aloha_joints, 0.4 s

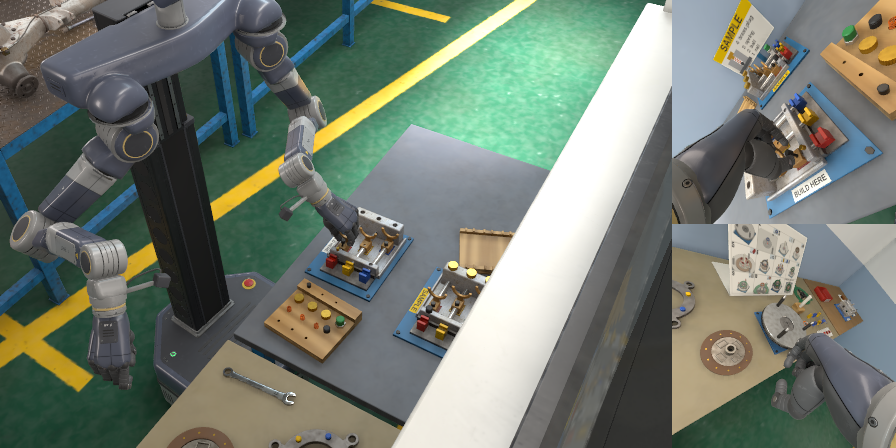R joints 107 53 -78 111 34 -83 39, 356 -521 222, 0 0 -100, 67 -75 0, 10, tips 18 29 106, 18 65 108, 6 43 74, -10 40 66, -21 39 59. L joints 70 23 -120 109 -17 -86 54, 385 125 66, -1 21 -98, -100 -7 0, 6, tips 15 -34 125, 16 -66 125, 7 -44 74, -10 -40 65, -22 -39 59. Torso joints 619. Base. Camera 1122 -849 1358, -43 55 -71, 80 60 -2
[1.221, 0.399, -2.092, 1.906, -0.301, -1.493, 0.936, 0.06, 0.015, -0.034, 0.125, 0.016, -0.066, 0.125, 0.007, -0.044, 0.074, -0.010, -0.040, 0.065, -0.022, -0.039, 0.059, 1.862, 0.934, -1.353, 1.936, 0.595, -1.452, 0.676, 0.11, 0.018, 0.029, 0.106, 0.018, 0.065, 0.108, 0.006, 0.043, 0.074, -0.010, 0.040, 0.066, -0.021, 0.039, 0.059, 0.619, 0.000, 0.000, 0.000]

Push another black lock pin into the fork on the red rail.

[1.220, 0.398, -2.090, 1.903, -0.301, -1.491, 0.935, 0.00, 0.017, -0.055, 0.115, 0.019, -0.043, 0.117, 0.007, -0.044, 0.071, -0.010, -0.040, 0.063, -0.021, -0.039, 0.056, 1.861, 0.933, -1.353, 1.935, 0.594, -1.452, 0.677, 0.11, 0.018, 0.029, 0.106, 0.018, 0.065, 0.108, 0.006, 0.043, 0.073, -0.010, 0.040, 0.066, -0.021, 0.039, 0.059, 0.619, 0.000, 0.000, 0.000]
